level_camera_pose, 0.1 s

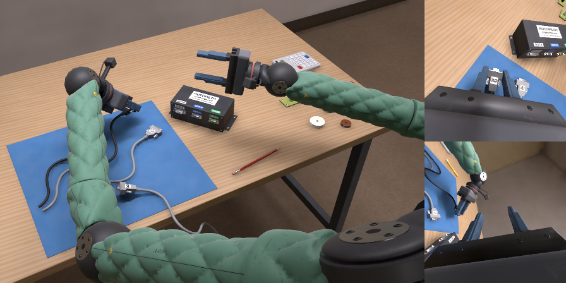R -14 705 1047, -98 -8 16, 9 -99 10, 54. L -215 890 1111, 48 72 50, 77 -7 -64, 31. Camera 948, 2 68 73, 100 -2 0
R497676512402492516509401510054 L446723528548572550577493436031

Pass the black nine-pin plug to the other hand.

R494676512401492514509401505054 L447715527556569547576481438021
